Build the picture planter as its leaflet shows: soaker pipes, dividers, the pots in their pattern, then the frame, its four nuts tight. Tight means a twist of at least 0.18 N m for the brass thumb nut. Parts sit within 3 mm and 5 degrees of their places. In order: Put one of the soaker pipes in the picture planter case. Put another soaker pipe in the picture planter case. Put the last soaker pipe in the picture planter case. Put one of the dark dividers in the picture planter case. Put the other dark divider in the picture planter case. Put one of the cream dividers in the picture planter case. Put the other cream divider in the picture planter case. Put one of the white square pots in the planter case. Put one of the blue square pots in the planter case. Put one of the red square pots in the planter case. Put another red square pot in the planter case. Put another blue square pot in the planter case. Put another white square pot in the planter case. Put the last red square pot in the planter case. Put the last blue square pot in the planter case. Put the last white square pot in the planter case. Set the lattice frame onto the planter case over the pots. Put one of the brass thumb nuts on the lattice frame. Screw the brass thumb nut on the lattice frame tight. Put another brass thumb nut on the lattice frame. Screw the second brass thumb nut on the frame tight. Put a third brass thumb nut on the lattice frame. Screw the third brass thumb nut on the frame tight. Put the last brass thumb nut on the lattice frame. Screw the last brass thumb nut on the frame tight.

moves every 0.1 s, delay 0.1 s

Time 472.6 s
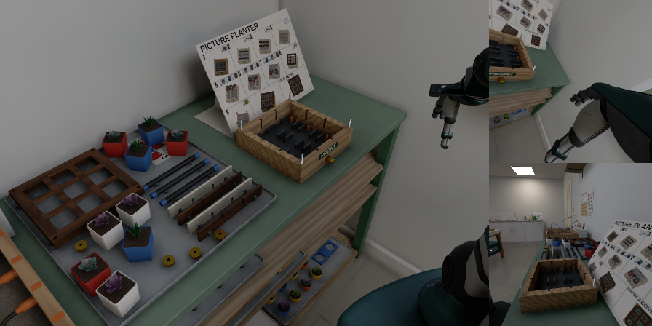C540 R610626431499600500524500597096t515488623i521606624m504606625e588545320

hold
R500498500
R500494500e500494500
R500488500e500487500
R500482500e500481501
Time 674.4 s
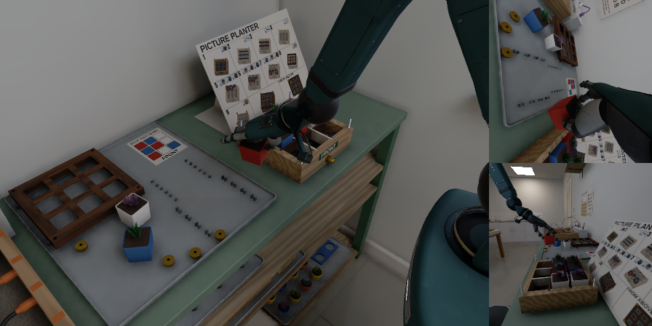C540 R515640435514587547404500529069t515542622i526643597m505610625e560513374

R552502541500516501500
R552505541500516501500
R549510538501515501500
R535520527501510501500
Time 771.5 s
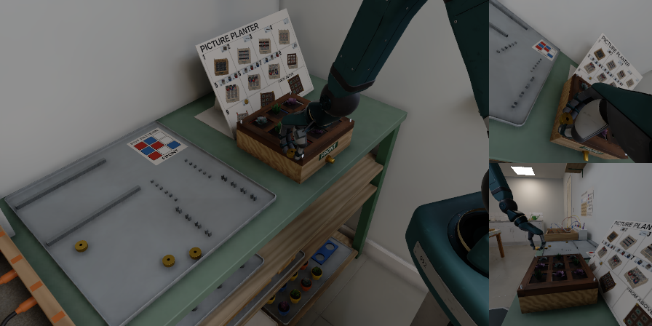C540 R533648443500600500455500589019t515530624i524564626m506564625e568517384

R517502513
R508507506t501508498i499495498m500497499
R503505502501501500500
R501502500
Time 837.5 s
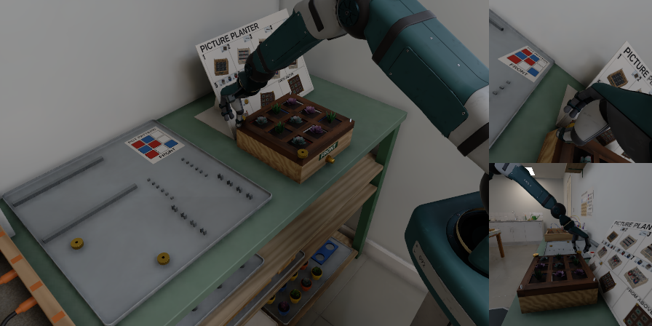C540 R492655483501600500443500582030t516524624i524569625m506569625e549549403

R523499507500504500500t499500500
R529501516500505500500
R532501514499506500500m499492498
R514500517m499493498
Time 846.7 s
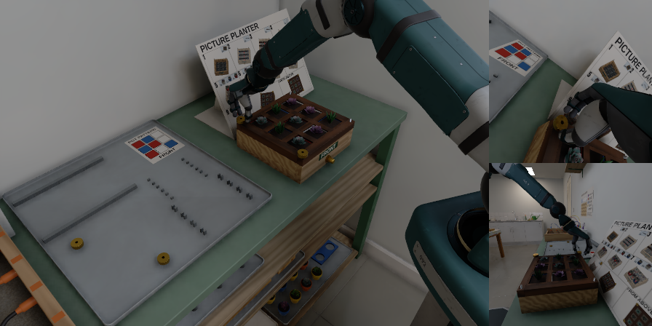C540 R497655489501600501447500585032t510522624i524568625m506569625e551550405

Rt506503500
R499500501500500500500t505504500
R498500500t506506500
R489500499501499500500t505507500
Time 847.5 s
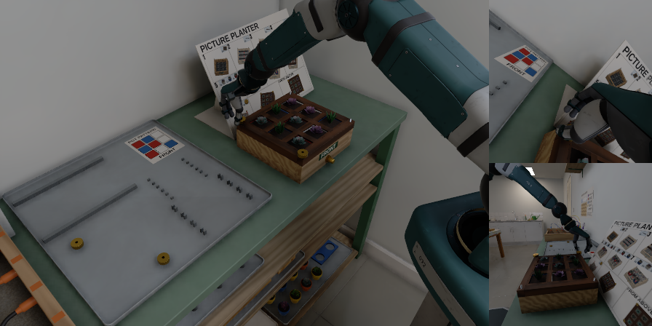C540 R492655486502600500444501583027t519527624i524569625m506569625e549551404

R506499496503494497500t497497500
R502501500504491494500t497496501
R502501501505489493500
R503500501506488493500t499498500
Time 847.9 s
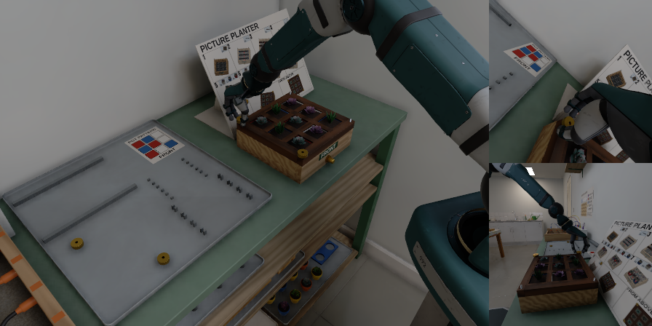C540 R496655485508599507435500576029t516525624i524569625m506569625e550548403

R503500501506489494500
R503500501505490494500
R502500500504492495500
hold
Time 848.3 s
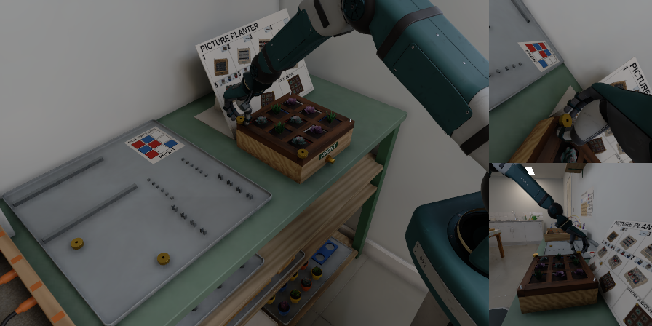C540 R497655486514598515426500567030t516524624i524569625m506569625e550547403

hold
hold
Rt500505500i500495500m500496500
R501500500
Ri500495500m500496500
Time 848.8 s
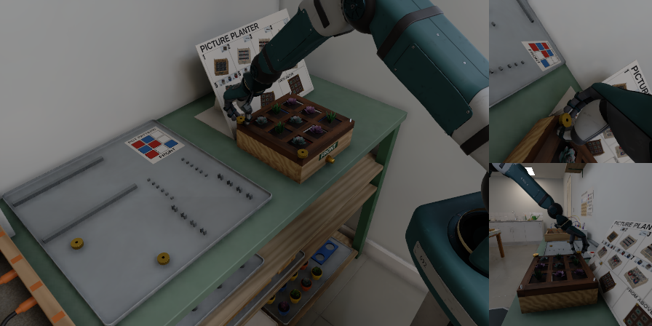C540 R497655486515597517424500565026t516526624i524567625m506568625e550547403

Rt500504500i500494500m500496500
Rt499504500i500499500m500501500
Rt500510497i499494498m500495498
Rt502521493i498489496m499490496
Rt503530487i497483493m499485493
Ri497484494m499486494
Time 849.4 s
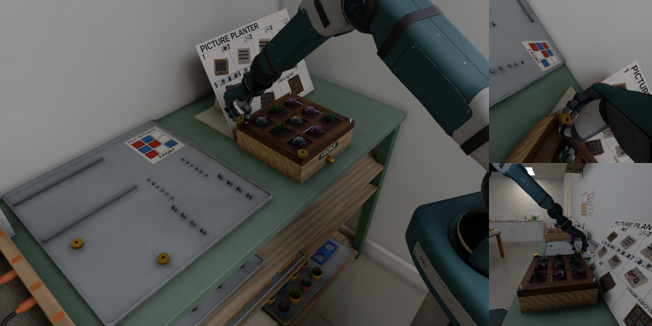C540 R497655486515597517424500565019t516531624i524564625m506565625e550547403

Rt503529488i497483494m500486494
hold
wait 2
R500500501499503502500t502526489i498484495m500487495
R500500501497507504500t502520493i498488497m500490497
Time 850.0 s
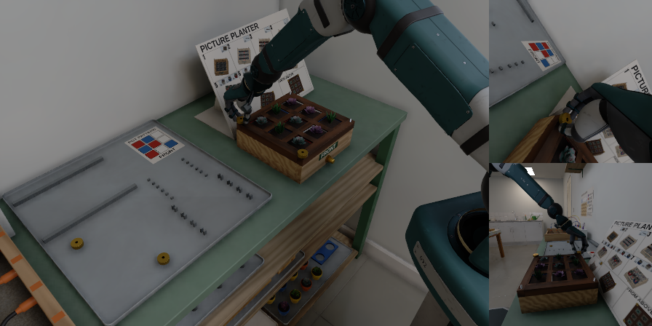C540 R497655486515597517424500566018t516531624i524564625m506564624e550547403

R500499502495510506500
R501500502494512507500
R501500502493514508500t503523492i498488496m499490496
R502500502493514508500t505526490i498487495m499489495
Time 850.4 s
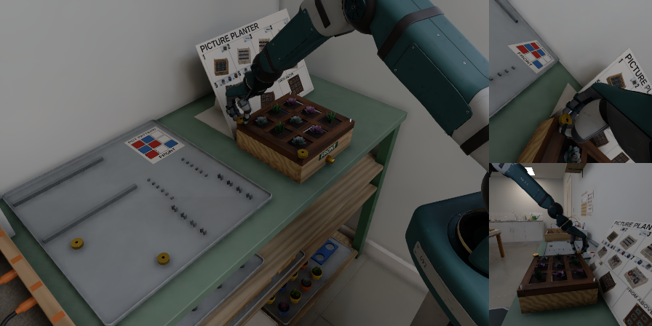C540 R497655486508599508435499576018t514530624i524563626m507564625e551548403

R502500502494514508500t506529488i497486494m499487494
R502500502495514509500t508531487i497485494m499486494
R503500502496514509500i497486495
R503500502496514509500
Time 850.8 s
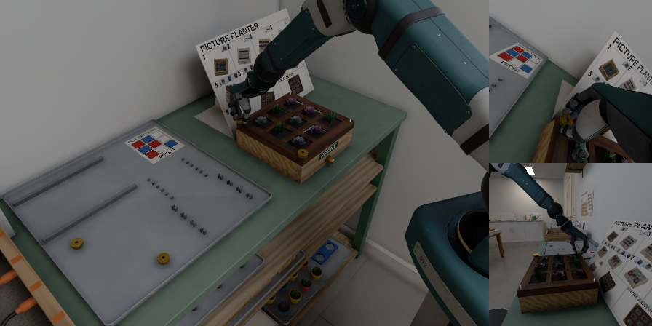C540 R497655486495600498454499589016t511531624i525561625m506563625e552548404

R503500502496514510500
R503500502496515510500t511530487
R504500502497514511500
R504500502498514510500
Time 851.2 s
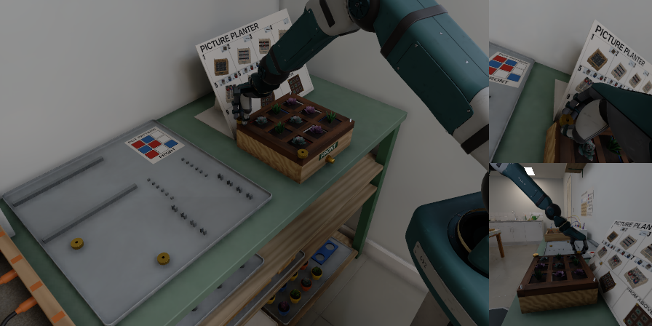C540 R497655486482598495471499596016t510531623i525562625m505563625e552547404

R503500501498512509500t512530487i496485494
R503500501498510508500
hold
Rt514530487
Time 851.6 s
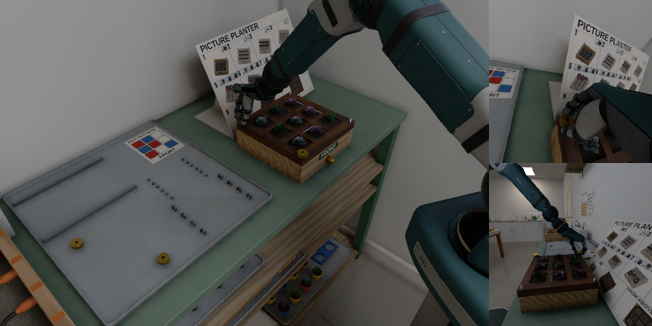C540 R497655486470595496485499599017t510531623i524562626m505564625e553546404

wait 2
Rt508516495i498491497m500493497
Rt499500500i500499500m500499500
Rt500498500i500502500m500502500
Rt500497500i500504500m500504500
Rt502495500i500506500m500507500
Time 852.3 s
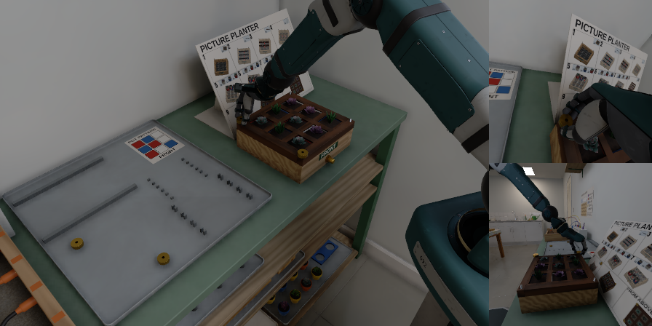C540 R497655486470595496486499599021t510528624i524564626m506565625e553546404

Rt504495500m500505500
Ri500503500m501502501
Rt503499501
hold
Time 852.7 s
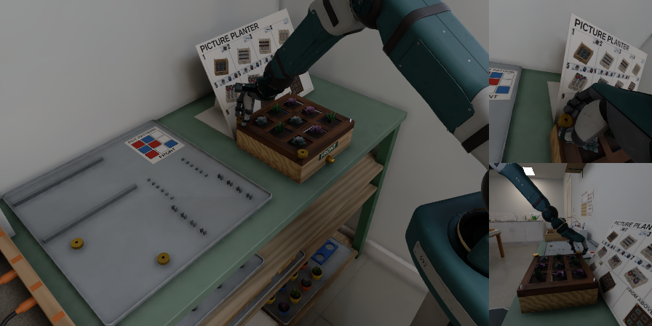C540 R498655486469595496486499599031t513524624i524570626m506570625e553546404

hold
Rt501501500
R500500500
hold
R499500500501496497500
R498500500503489491500
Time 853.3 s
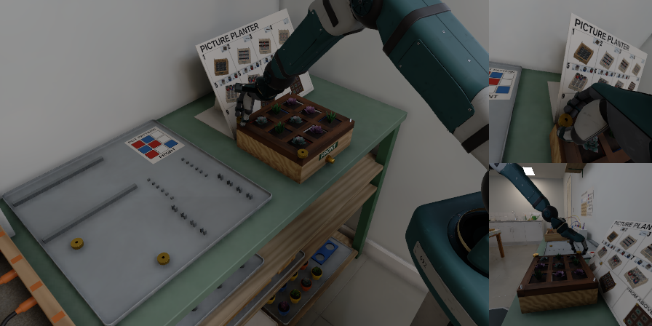C540 R498655486470595496486499599030t515525624i524570626m507569626e553546404

R497500500505481485500
R496500499506475481500
R496500498508471480500
R496499498510470480500
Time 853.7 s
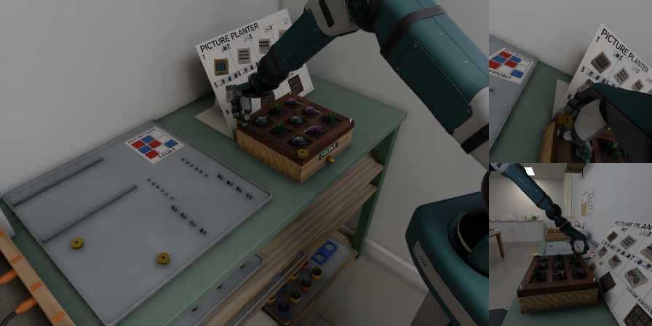C540 R497655486493600498457499590030t515525624i524570626m507569626e552547404

R497499498511472483500
R498500497511476486500
R498500498508484491500
R499500499504492496500
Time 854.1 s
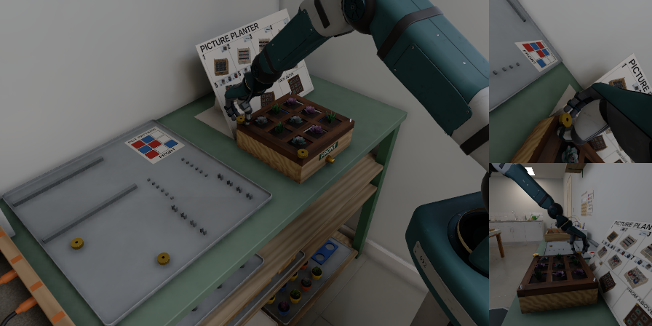C540 R497655486514598516425500566030t515525624i524570626m507569626e550547403

R500500500501498499500
hold
hold
Rt500505500i500493500m500494500
hold
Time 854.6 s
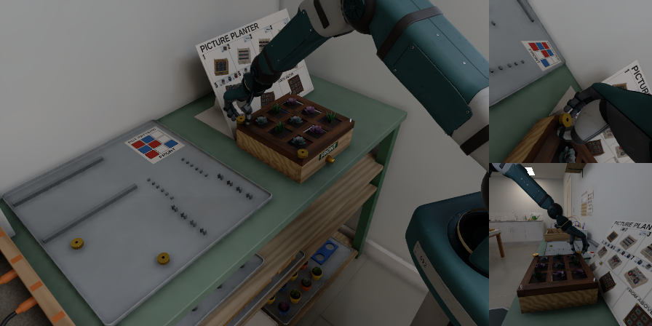C540 R497655486515597517424500565028t515525624i524569626m507568626e550547403

Rt500505500i500493500m500494500
Rt500500499i499498500m500494500
Rt500506498i499495498m500497498
Rt502518494i498489496m499492496
Rt503530489i498484494m499487493
